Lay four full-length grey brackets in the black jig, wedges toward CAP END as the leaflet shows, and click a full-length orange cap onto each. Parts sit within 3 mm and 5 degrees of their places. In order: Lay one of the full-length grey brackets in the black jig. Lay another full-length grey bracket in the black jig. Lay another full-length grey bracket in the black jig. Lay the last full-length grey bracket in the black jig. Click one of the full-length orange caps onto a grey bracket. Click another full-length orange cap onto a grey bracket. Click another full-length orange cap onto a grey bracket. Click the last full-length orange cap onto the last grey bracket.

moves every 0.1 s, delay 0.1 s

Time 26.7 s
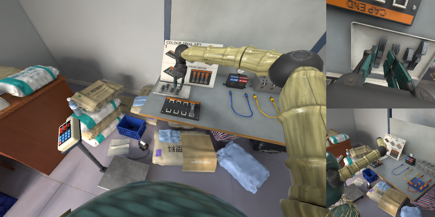C545 R528629431499600500406499535026e605550340 E513545

R501497501500521500500e496490499
R501497502500527500500
R500496502500532500500
R501498502500535500500
R501498502500535501500
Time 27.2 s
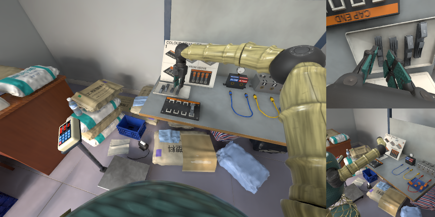C545 R529628432500600500432500574026e603545339 E513545

R501497503500535501500
R501496503500535500500
R500497503500536500500
R500498502500536501500
R501498502500535502500
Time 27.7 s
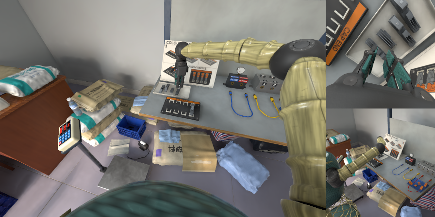C545 R529627434500600500493500600026e601541339 E513545

R502498503501535503500
R501499503502535505500
R500500503503535508500
R501500503505535509500
R501500503507535509500e513485489
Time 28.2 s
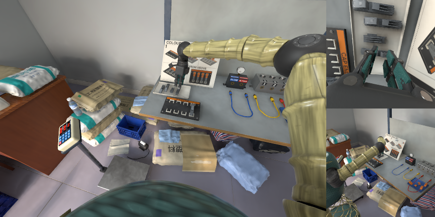C545 R530626435493600506556499583026e604538336 E513545

R500499503509535509500
R500499503510535508500
R501500504511535507500
R502500503512534505500
R501499502512533503500e472461491
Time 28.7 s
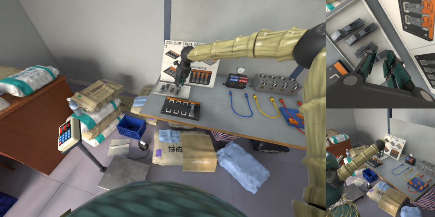C545 R530627437490595530595500532026e604525331 E513545

R501499502511532502500
R501500503511531500500
R502500503509526499500
R501499501507519499500
R501499501504512499500e473489499
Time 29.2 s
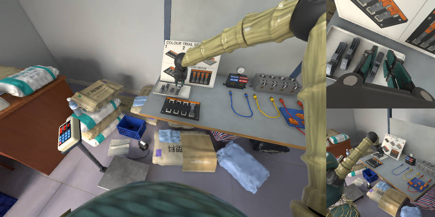C545 R531627439508588547598500482026e586510328 E513545

R500500500502506499500
hold
R499500500500501499500
R500499500
hold
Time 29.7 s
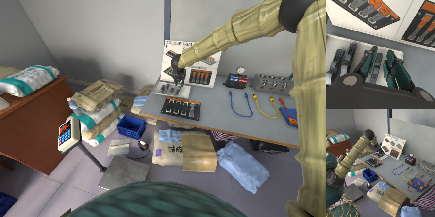C545 R531627439515586549595500470026e578507328 E513545

hold
hold
R500502500
R500505499
R500507499
R500508499
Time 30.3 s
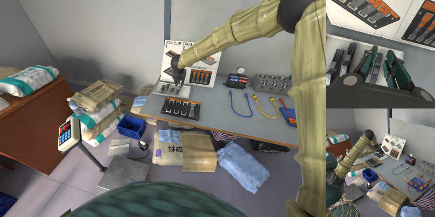C545 R531628439515586549595500470026e578508329 E513545

R499507500
R499506500
R500505500
R501504500
hold
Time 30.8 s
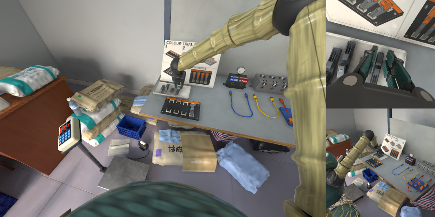C545 R531632439515586549595500470026e577510330 E513545

hold
R499500499500500500474
hold
R500500500
hold
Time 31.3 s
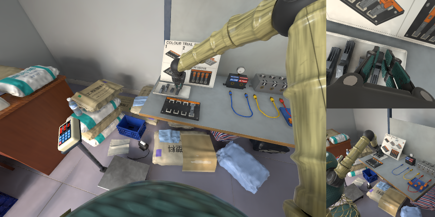C545 R531632439515586549595500470014e577510330 E513545

hold
hold
R500496499
R500490499
R500481496
R500474493
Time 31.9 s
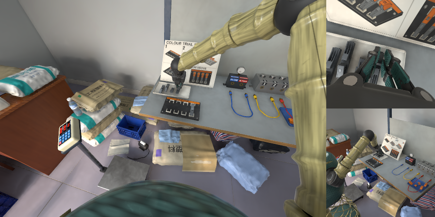C545 R531629438515586549595500470014e578507328 E513545

R501475487500499500500
R502482482
R503491475
R503497468500499500500
R504500462e502477480
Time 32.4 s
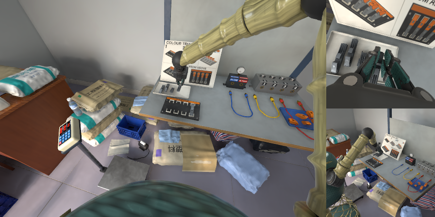C545 R532620429515585550596500471014e582497320 E513545

R505500458499499500500e501477479
R505500456499499500500
R505501456499499500500
R505501458499499500500
R504500462
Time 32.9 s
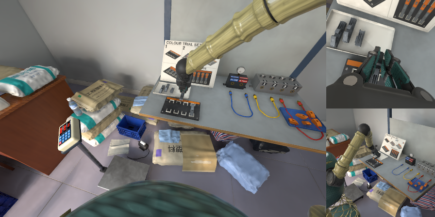C545 R536620406514585551596500474014e583485308 E513545

R503500468499499500500
R503501474
R503502482
R502504488500500500500
R500507494
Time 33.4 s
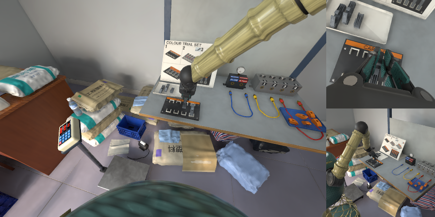C545 R538620392513585550597500475014e584481302 E513545

R499508497
R500507499
R500504500
hold
hold
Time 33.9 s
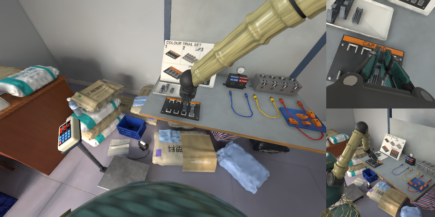C545 R538624391513585550597500475014e583482304 E513545

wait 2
R500501500
R500503499
R500506499
R500508500
R500509500
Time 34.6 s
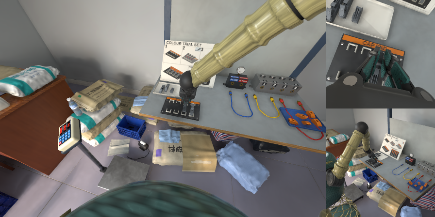C545 R538625391513585550597500475014e583483305 E513545

R500508500
R499507499e495502504
R499507499
R500505500
R500503500
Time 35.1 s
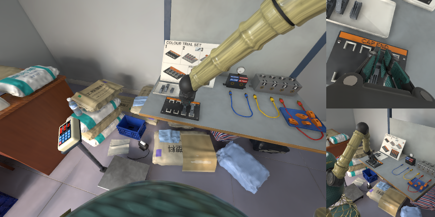C545 R538630391513585551597500475014e582485307 E513545

R500501500
hold
hold
R500501500500500500512
hold
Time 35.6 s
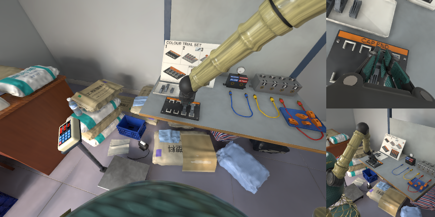C545 R538630391513586550597500475016e582485308 E513545

R500500500
hold
R500497500
R500494500
R499489501
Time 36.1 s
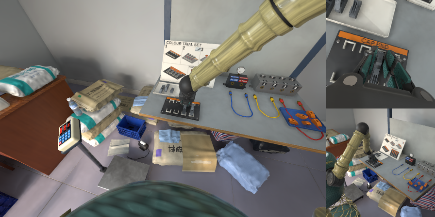C545 R538629391513585550597500475026e582484307 E513545

R498483503499500500500
R494483510497500501500
R488489519494500502500
R481496532490500502500
R475499544487500503500
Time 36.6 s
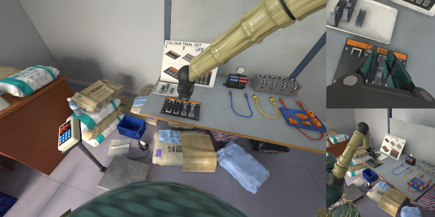C545 R533623399511590542597500475026e585487309 E513545

R471501552484500505500
R468501556483500505500
R468503556483500505500
R467507553484500505500
R472511546486500504500
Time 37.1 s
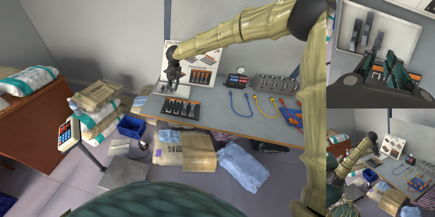C545 R516624427503599511597500474026e584518334 E513545

R480513535490500503500
R486511523494500502500
R491507512
R496503505
R499501501
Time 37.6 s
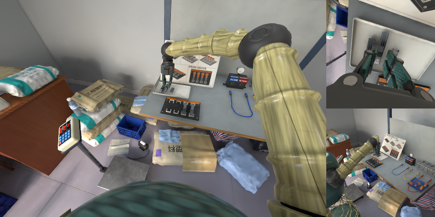C545 R508629438500600500597500474026e574534343 E513545

hold
R500500500500500500500
hold
hold
hold
R500502500500499500496
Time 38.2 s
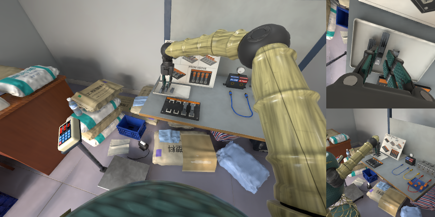C545 R508629438500600500597500474026e574534343 E513545

R501504500
R501506501
R500507501
R499507500
R499506500
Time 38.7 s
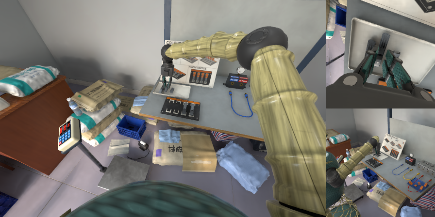C545 R508632438500600500597500475022e574536343 E513545

R499505500
R499504500
R500503500
hold
R500500499500500499478
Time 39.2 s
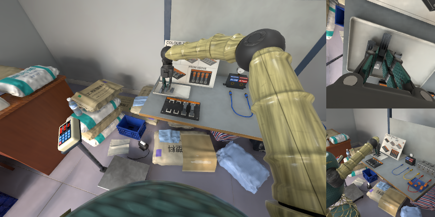C545 R508634438500600500597500475022e574537344 E513545

hold
hold
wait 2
R500500500
hold
hold
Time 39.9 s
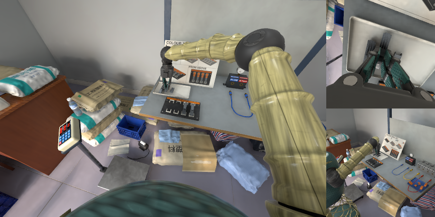C545 R508634438501600500597499475014e573537344 E513545

R500498500
R500495500
R500489499500499500500
R500484498500497500500
R501479497500495500500
R501478496500494500500
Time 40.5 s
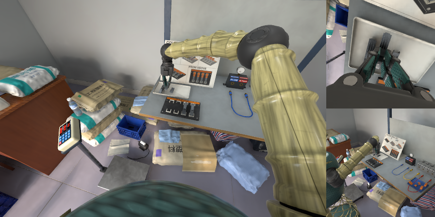C545 R508628438501600500598499479014e574534342 E513545

R501483495500491500500
R501490493500488500500
R503495492500484500500
R504498490500481500500
R504499487499478500500
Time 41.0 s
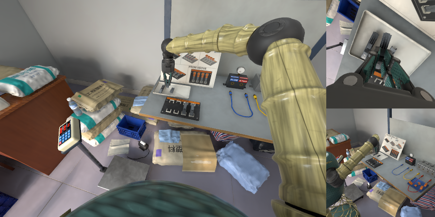C545 R510623434500600501600500501014e578531341 E513545

R504500486499475500500e514496495
R505500484500471500500e517496495
R505500483500469500500
R507500481500467500500
R507501481499465499500
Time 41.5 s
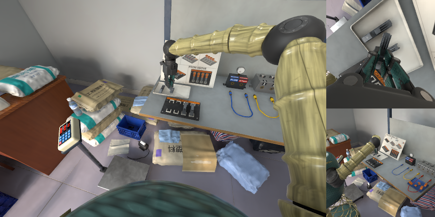C545 R513623425500600501583500556014e590530338 E513545

R506500480499464499500
R506500480500463500500
R506500480500463500500
R507500480499463500500
R507500480499463499500
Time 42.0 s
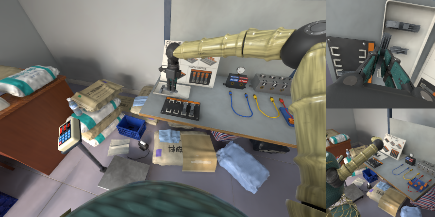C545 R516623414500600500528500596014e602532335 E513545

R506500480500463499500
R506500479500463500500
R506500479499463500500
R507501480499464499500
R507500481500464499500
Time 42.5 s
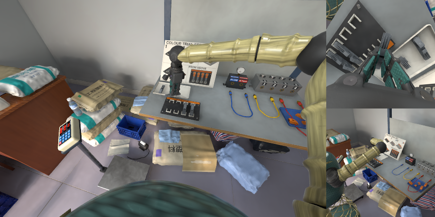C545 R520623404500600500460500592014e613535331 E513545

R506500482500466500500
R506500483499468500500
R504501484499471500500
R504500486500474499500
R504500487500477499500
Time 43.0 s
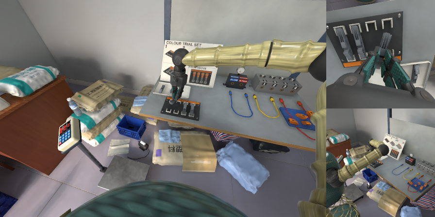C545 R523623395500600500416500555014e621538328 E513545

R503499489500480500500
R503500491500484500500
R502500493500488500500
R501501495500491500500
R501502496500493500500
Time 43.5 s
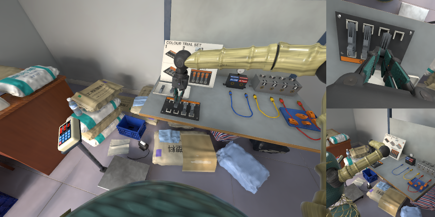C545 R525623390500600500405500530014e625539326 E513545

R501504498499495499500
R500505499
R499506499500499500500
R500506499
R501504500
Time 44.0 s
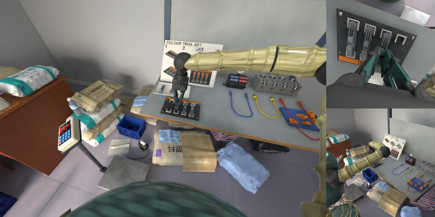C545 R525626389500600500403500525014e626541327 E513545

R500502500
R499501500
hold
hold
R500501500
R500503499
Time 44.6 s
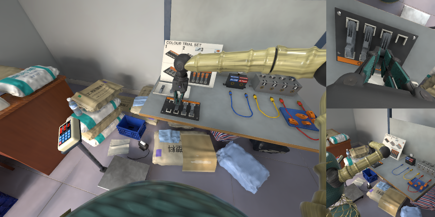C545 R525626390500600500403500525014e625541327 E513545

R500505499
R500507500
R499509500
R499509499
R500508499
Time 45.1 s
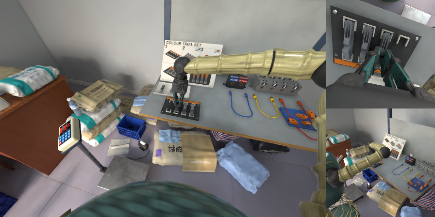C545 R525631389500600500403500525014e625543328 E513545

R500506500
R499504500
R499503500
hold
hold
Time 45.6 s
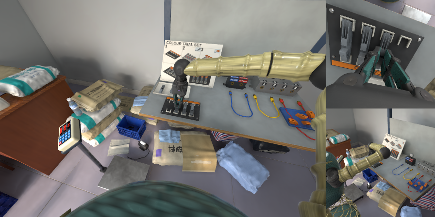C545 R525632389500600499403500525014e625544328 E513545

hold
R500502500501500500512
hold
hold
hold
R499497499
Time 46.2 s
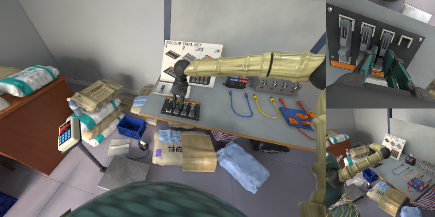C545 R525633389500600500403500525026e625544328 E513545

R499495499
R499490501
R498484503
R495483510
R490488519
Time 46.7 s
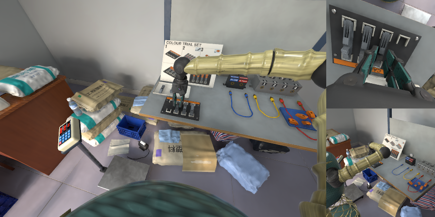C545 R524628390500600500403500525026e624542328 E513545

R483495530
R477499542500501500500
R473500551500501500506
R470500555
R469501556501501500500
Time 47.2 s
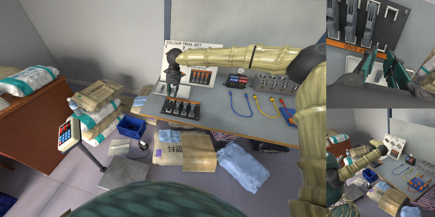C545 R514626411500600499403500525030e604546339 E513545

R470504553
R475506545
R481507535
R488507523
R494505512
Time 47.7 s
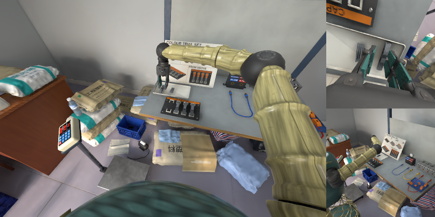C545 R500628434499600498404500526032e582554347 E513545

R498502505
R500500502
hold
hold
R500503500501500499500
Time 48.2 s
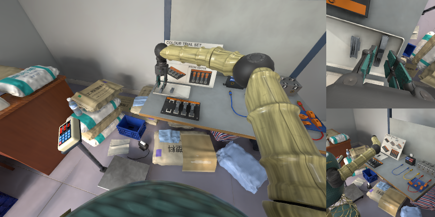C545 R499629436499600500404500526032e580555348 E513545

R500506500
R501509500
R501511500500501500500
R500511500
R499509500
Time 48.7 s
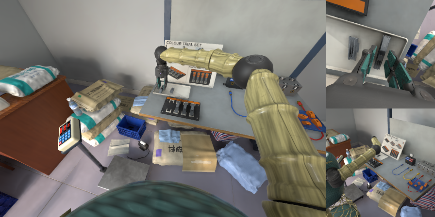C545 R499634436500600500404500527032e580556348 E513545

R499507500
R500505500
R499503500
hold
hold
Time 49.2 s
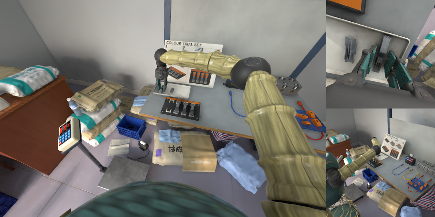C545 R499637436500600500404500527032e580558348 E513545

R500500500500500500468
hold
hold
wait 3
R500498500
R500495499
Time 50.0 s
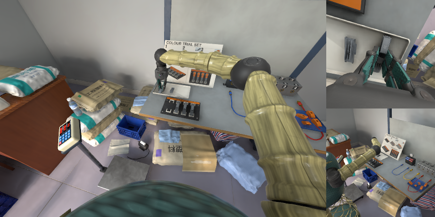C545 R499637436500600500404500527019e580558348 E513545

R500489499500501500500
R500484498500502500500
R500479497500504500500
R501478496500506500500
R502482495500510500500
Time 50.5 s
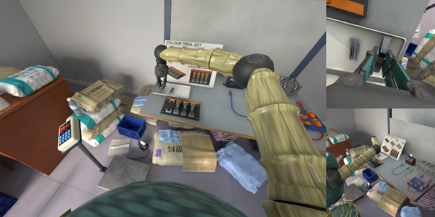C545 R499629436500600501405500532019e581553347 E513545

R502490494500512500500
R502495492500515500500
R503498490500519500500
R503500488500522500500e508489495
R503500487499525501500e508488495
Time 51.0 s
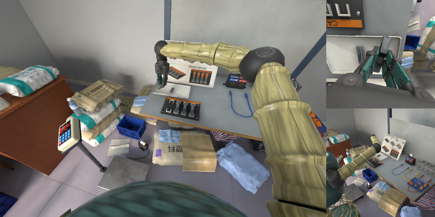C545 R500625431501600501418500557019e584548345 E513545

R504499485499529501500
R505499483500531501500
R505500482500533500500
R505500481499535500500
R505500481499536501500
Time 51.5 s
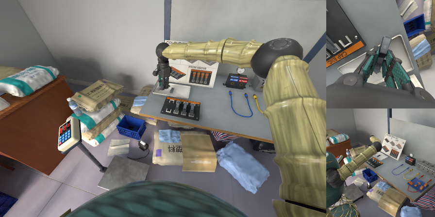C545 R503625423501600500462500592019e590540342 E513545

R506500481500537501500
R506499480499537500500
R506499480499537500500
R505499481499537501500
R505500481500537501500e504478489
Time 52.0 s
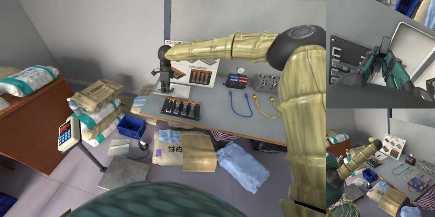C545 R506625412501600500529500596019e595531337 E513545

R505500480500538500500e503478489
R505499480499537500500e503479489
R506499481499536501500
R506499482499535500500
R505499482499534500500
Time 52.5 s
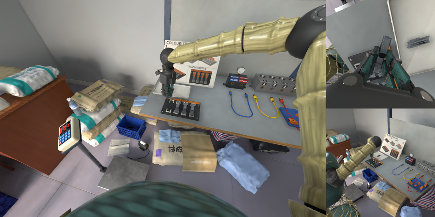C545 R510625402500600499584500555019e596520331 E513545

R504500484500532500500
R504500485500529500500
R504500486500525500500
R502499488499522501500
R503499490499519500500
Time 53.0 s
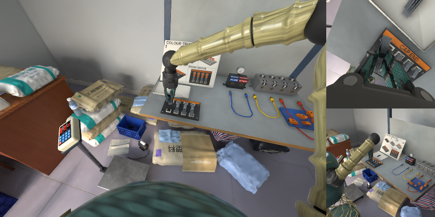C545 R512625394500600499600500504019e596511326 E513545

R502500492500516500500
R501500493500513500500
R501500495500509500500
R501502496500506500500
R501504497500504500500
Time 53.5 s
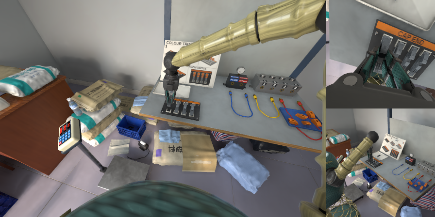C545 R513625390500600499598500479019e595507324 E513545

R500505499500503500500
R500506500
R500506500
R500504500
R500502500
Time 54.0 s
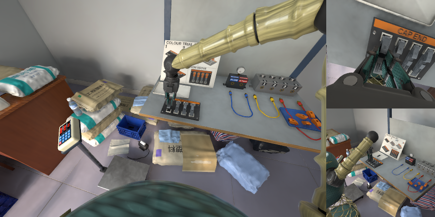C545 R513628389500600499597500475019e594508324 E513545

hold
hold
hold
R500501500
R500503500
R500505500
